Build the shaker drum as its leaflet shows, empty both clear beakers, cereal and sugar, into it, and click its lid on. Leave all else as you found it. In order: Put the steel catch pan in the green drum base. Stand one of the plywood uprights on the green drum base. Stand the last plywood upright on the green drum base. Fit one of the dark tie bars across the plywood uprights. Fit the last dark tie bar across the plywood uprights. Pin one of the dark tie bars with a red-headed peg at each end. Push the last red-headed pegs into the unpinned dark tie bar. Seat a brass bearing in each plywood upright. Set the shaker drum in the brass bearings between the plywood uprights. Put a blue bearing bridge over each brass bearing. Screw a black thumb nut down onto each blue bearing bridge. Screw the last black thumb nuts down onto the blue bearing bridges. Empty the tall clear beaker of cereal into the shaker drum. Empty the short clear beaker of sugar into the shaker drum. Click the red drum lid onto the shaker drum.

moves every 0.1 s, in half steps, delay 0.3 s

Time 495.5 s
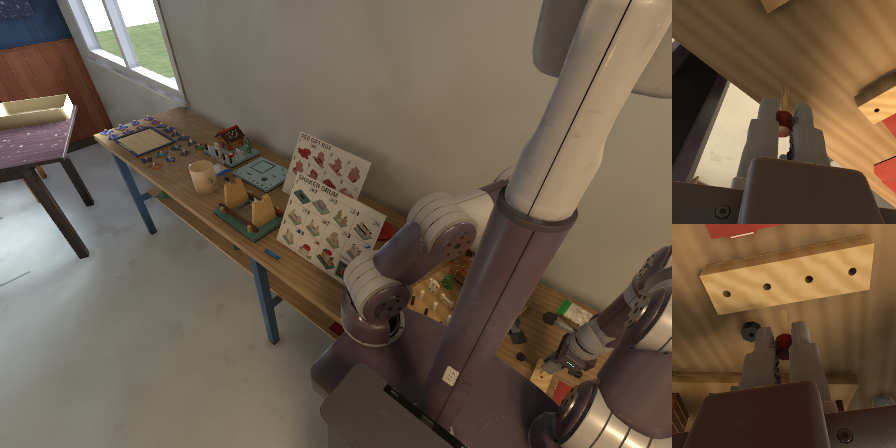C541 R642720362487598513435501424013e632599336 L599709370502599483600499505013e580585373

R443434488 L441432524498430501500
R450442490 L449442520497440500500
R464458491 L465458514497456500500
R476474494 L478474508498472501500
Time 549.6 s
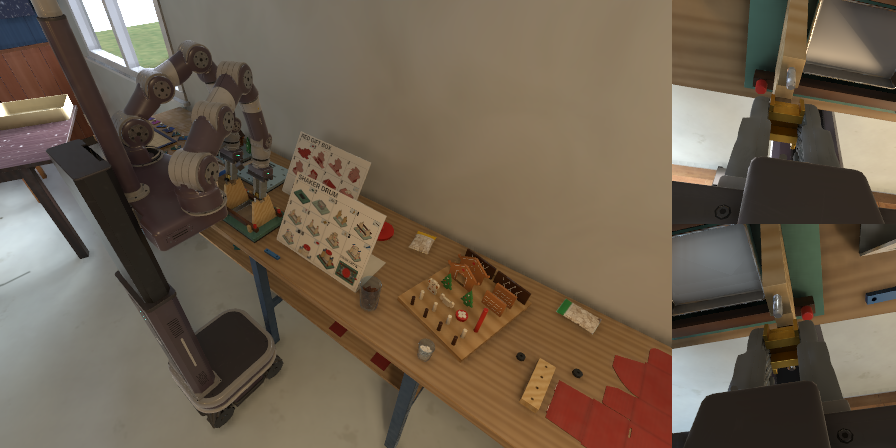C541 R424706531487598484576500435023e424586516 L388707562486598484576500435023e382584558

L501498499
hold
R499500499 L500500497
R500504497 L499502499
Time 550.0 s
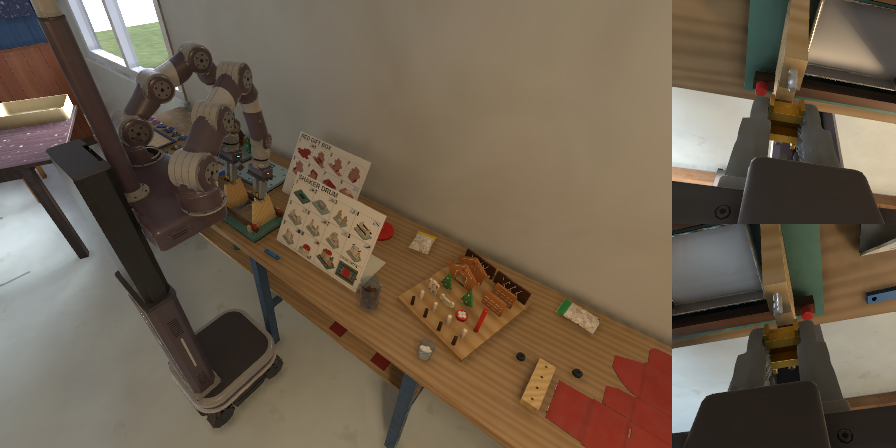C541 R424706531487598484576500435023e424586516 L388707562487598484576500435023e382584558

R500506497 L499504499
R501506499 L500504497
R501506499501502499500 L500506497
R500508497 L499508499
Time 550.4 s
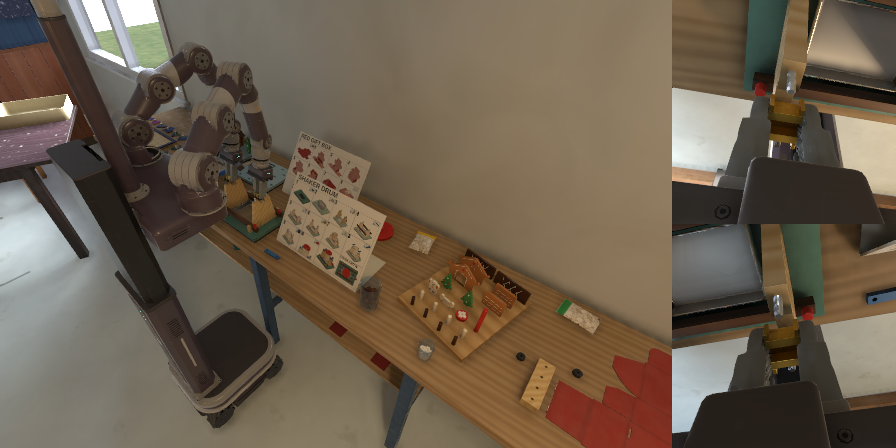C541 R424707531487598484576500435023e424587516 L388708562487598484576500435023e382585558

R499508499 L500508500
R500504500 L503504500
R501502501503500497500 L503504500503500497500
R501504499512500492500 L499504499509500492500
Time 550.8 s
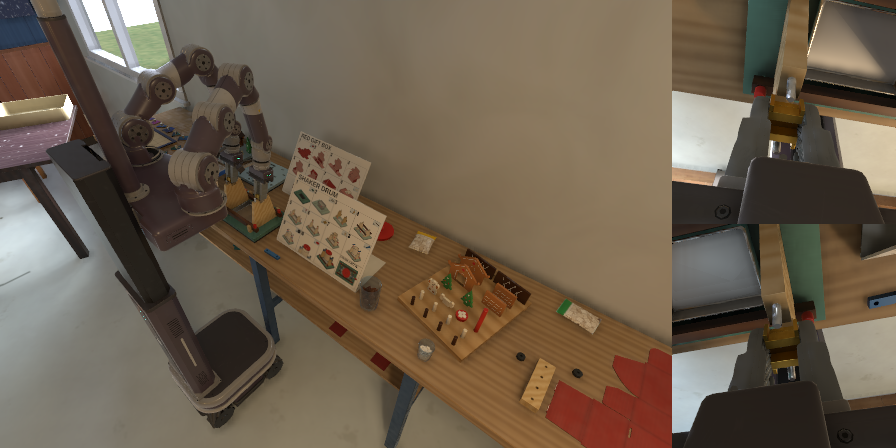C541 R424709531487598485575500434023e424589517 L388709563487598484576500435023e383586559

R500506497515500487500 L499506499515500487500
R500508497516500485500 L500508497516500485500
R500510497516500485500 L499508499518500487500
R499508499513500488500e493500504 L497506497515500490500e490504485
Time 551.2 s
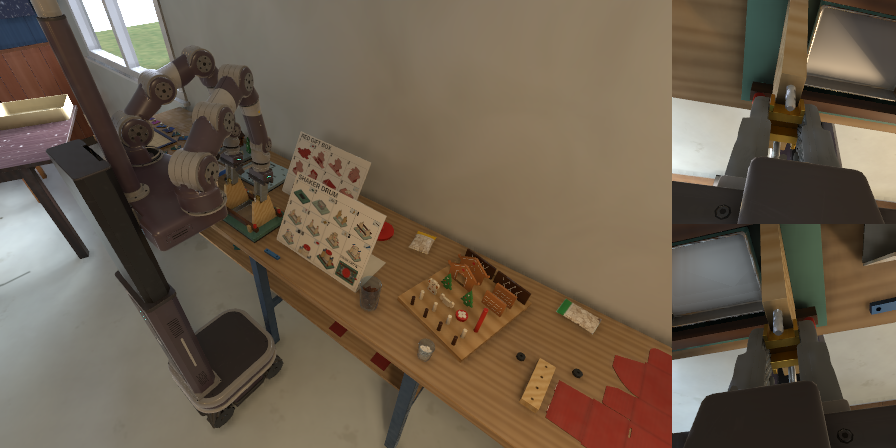C541 R424711532491599491575500434023e423588517 L388711563491599489576500435023e383586558

R497506497 L499508496
R497508497e500502503 L499508496501500499500e495512494
R500510497e501510510 L500508497e496512498
R500510497e502508509 L500508497e499512501
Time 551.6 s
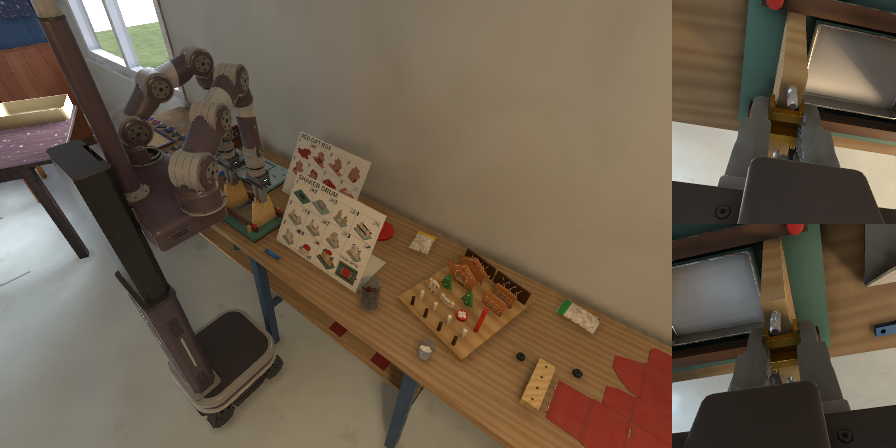C541 R424713532500600500575500434023e421588517 L388713563499600499576500435023e382586557

R500498497e500500497 L499498499
hold
hold
hold
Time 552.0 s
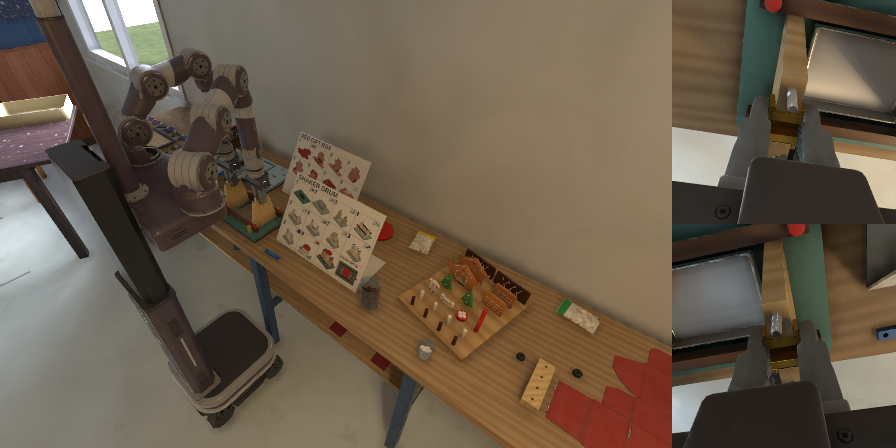C541 R424714531501600501575500434023e421589518 L388714563500600500576500435023e381588556

hold
hold
R499498499500500500513 L500498497500500500513
hold
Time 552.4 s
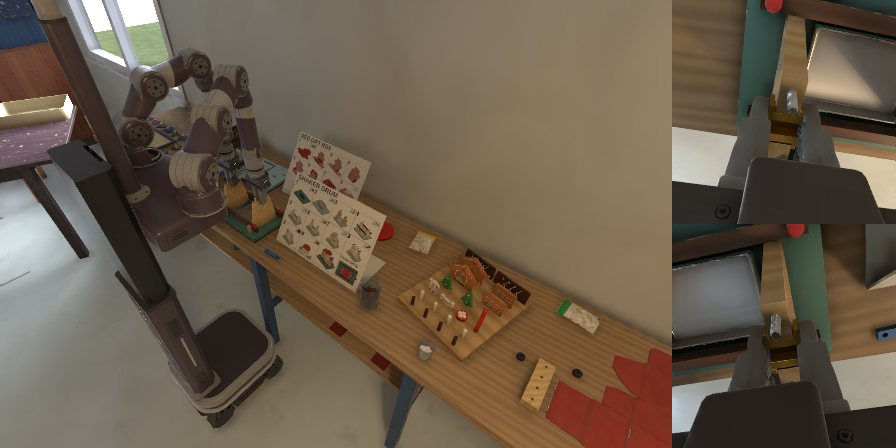C541 R424714531500600501575500434023e421589517 L388714563500600500576500435023e381588555

hold
hold
hold
hold
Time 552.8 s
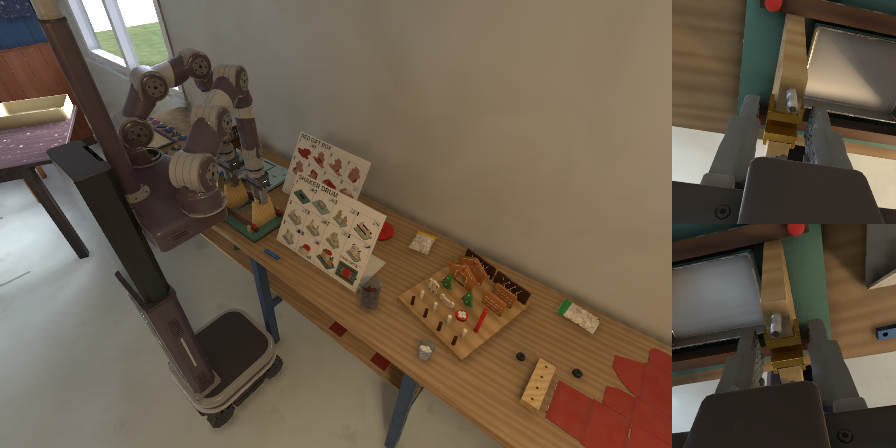C541 R424714531500600501575500434036e420589517 L388714563500600500576500435036e381588555

hold
hold
L500500497
hold
L500498497
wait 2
R500484497 L500476497
R500468497 L499450499500498500500
R499466496 L491428502500490500500
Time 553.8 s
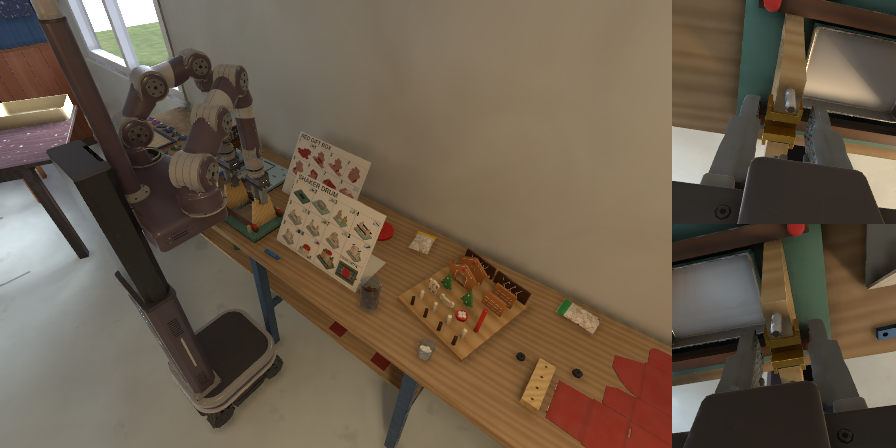C541 R424714531500600501575500434036e420589517 L388714562500600500576500435036e381588555

R497472497 L482416510500476500500
R499482499 L467442526500450500500
L451476541499426501500
L445496549499414501500
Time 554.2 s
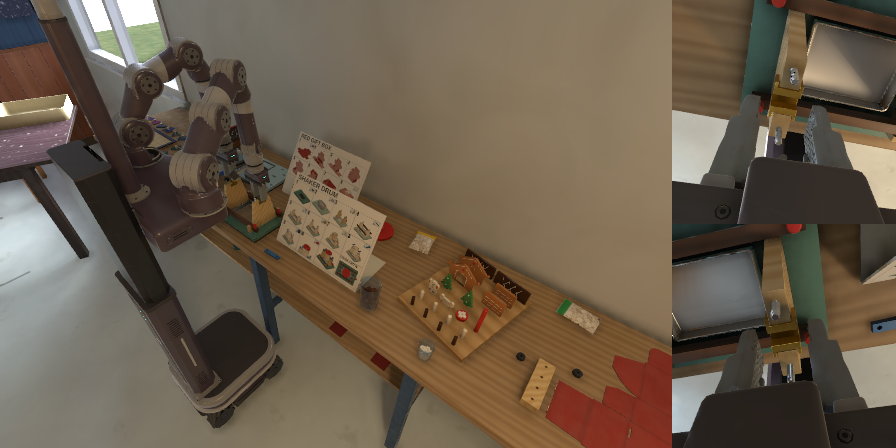C541 R424708531500600501575500434036e420584515 L387702563500600500580500439036e377579552

L443500550500412503497
L443498548501412501500
L442498546501412501500
L442498546501414501500
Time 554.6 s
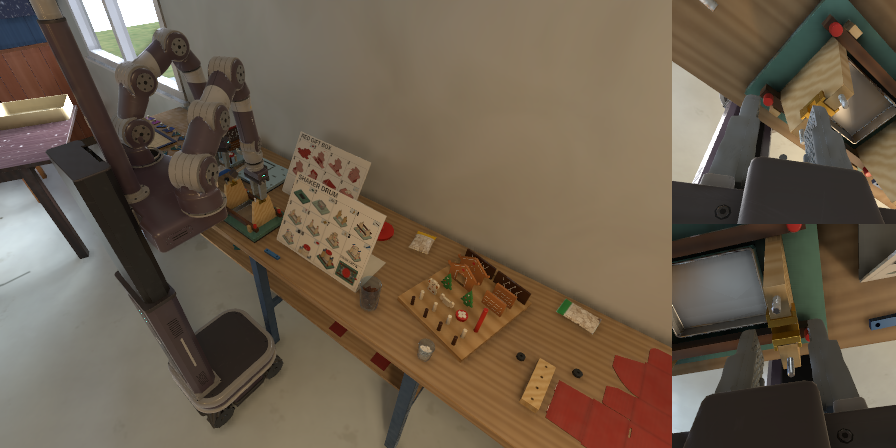C541 R424707531500600501575500434036e420582514 L377697572501600499599499490036e366573555

L442498546501412501500
L442500549501412501500
L443500548500414503500
L443498548501414504500
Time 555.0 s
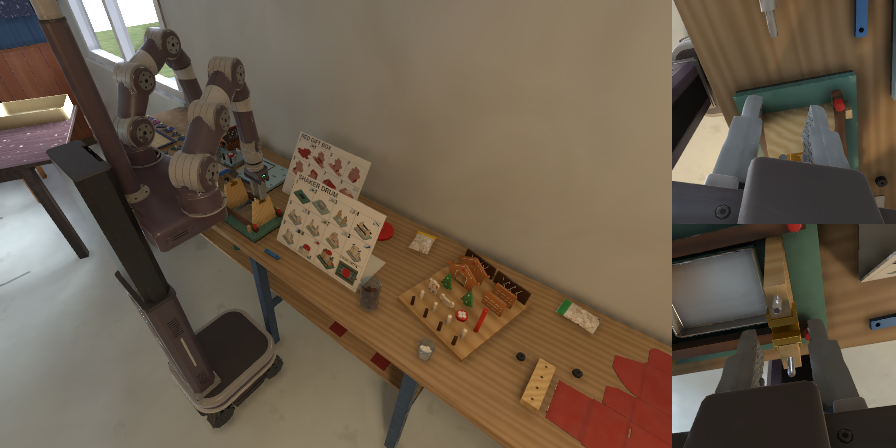C541 R424707531500600501575500434036e420582514 L363697584501600499580500560033e354574563

L445500546503414503497
L443500548501412501500
L442498546501412501500
L442498546501414501500
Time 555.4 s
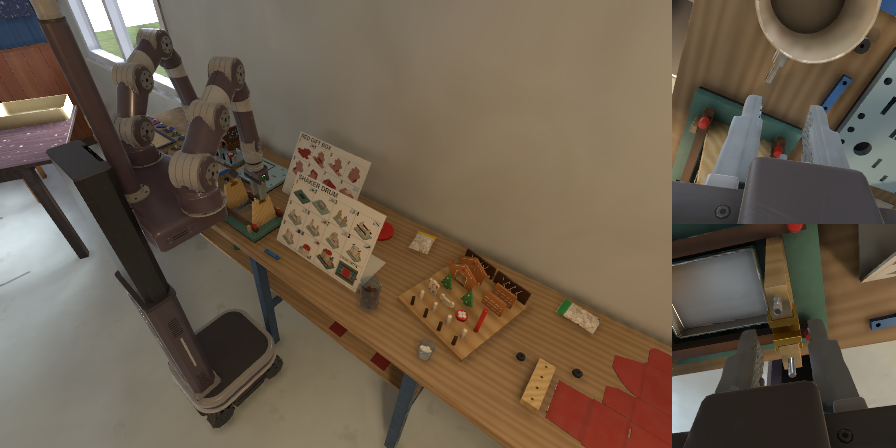C541 R424707531500600501575500434036e420582514 L352697594500600499535501594032e347575567

L443500548501412501500
L443500548501412501500
L448506544501420501500
L463536530501444501500
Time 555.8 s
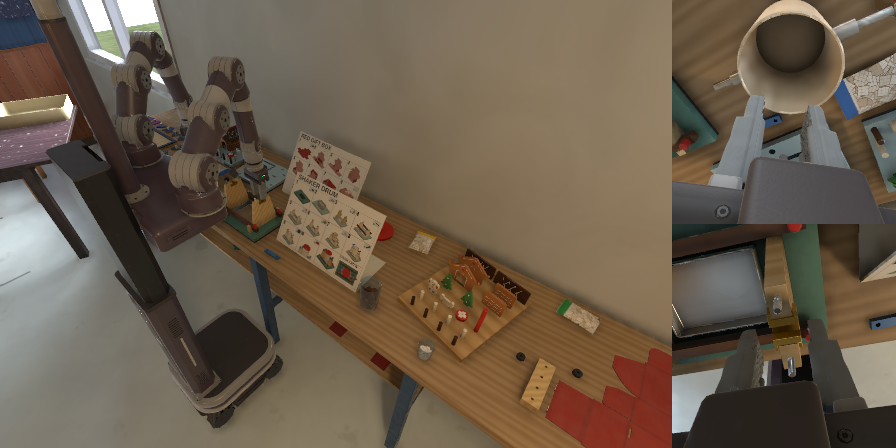C541 R424707531500600501575500434036e420582514 L338697606501600499462501592030e336579572

L481562514501470501500
L494560502501488501500
L499540499
L500520497
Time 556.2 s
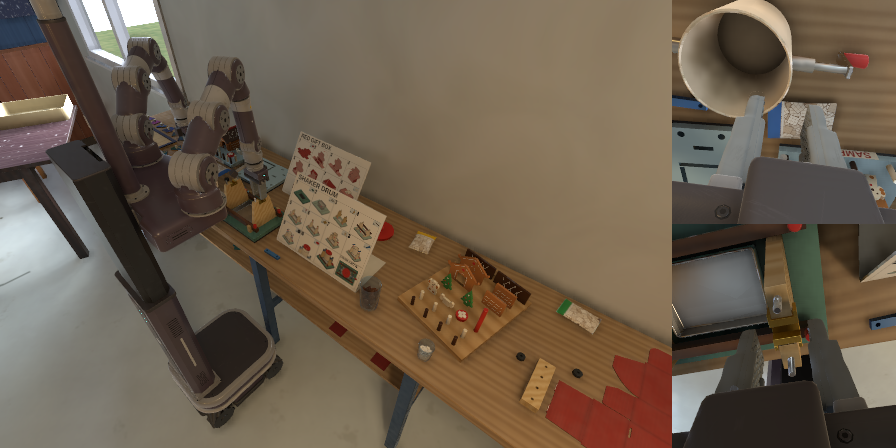C541 R424707531500600501575500434036e420582514 L330705613501600499427501568030e331587578

hold
hold
hold
L499516493
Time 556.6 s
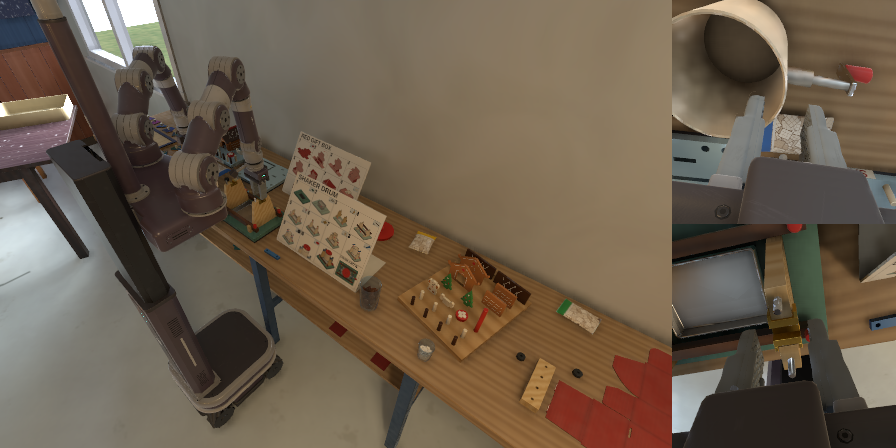C541 R424707531500600501575500434036e420582514 L330710613500600500426500567030e331592580

L498536491501502501500
L498546494
L500548497
L499540496500500500500
